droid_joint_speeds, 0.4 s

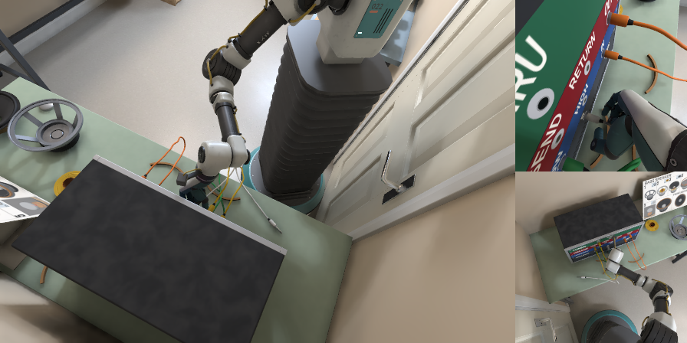R joints -6 42 97 19 -79 148, 400 -522 866, 64 9 -77, -50 -71 -50, 14, tips 17 27 107, 17 68 108, 6 44 73, -10 40 66, -22 39 60. Torso joints 427. Base. Camera 661 -467 1632, -44 18 -88, 16 98 12

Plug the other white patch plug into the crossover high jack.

[-0.07, 0.06, 0.07, 0.04, 0.00, 0.06, 0.86, 0.000, 0.000, 0.000, 0.000, -0.002, 0.000, 0.000, 0.000, 0.000, 0.000, 0.000, 0.000, 0.000, 0.000, 0.000, 0.000, -0.001, 0.001, -0.001]
